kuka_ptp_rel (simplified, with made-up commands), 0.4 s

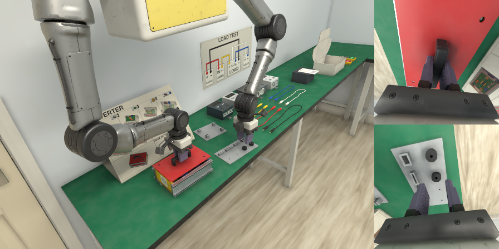R joints -12 52 -87 97 -14 -46 14, -48 -300 69, 0 0 -100, -99 11 0, 34. L joints -6 15 -80 93 -4 -77 -12, 49 -8 99, 0 -1 -100, 100 -6 0, 16. Torso joints 683. Base. Camera -550 444 694, 66 -55 -52, -68 -72 -10

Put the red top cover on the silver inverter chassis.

R: PTP_REL {A1 -0.01, A2 0.06, A3 0.00, A4 0.11, A5 -0.01, A6 -0.06, A7 0.00}
L: PTP_REL {A1 0.83, A2 -0.40, A3 -0.87, A4 -2.50, A5 0.78, A6 2.01, A7 1.01}
L: GRIP(0.0)
